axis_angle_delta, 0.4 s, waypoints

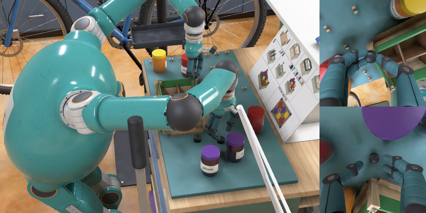R 489 -176 940, 0 0 -100, -87 -50 0, 40, tips 0 -29 145, 12 28 146, -12 28 146. L 446 97 990, 0 1 -100, -50 -87 -1, 15, tips 0 14 145, 12 -17 145, -12 -18 146. Base. Camera 178 -1278 1935, 8 78 -62, 99 -13 -4

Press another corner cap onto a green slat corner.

right position: 0.0 0.0 -2.5; rotation: 0.14 -0.97 0.18 0.1; gripper: 2.9; thumb: 0.0 0.6 0.1; index: 0.0 -0.6 0.1; middle: 0.0 -0.6 0.1
left position: 0.0 0.0 0.2; rotation: -0.98 0.18 -0.10 0.1; gripper: 0.0; thumb: 0.0 -2.0 -1.0; index: 0.0 1.6 -0.6; middle: 0.0 1.8 -0.7
base: 0.0 0.0 0.0
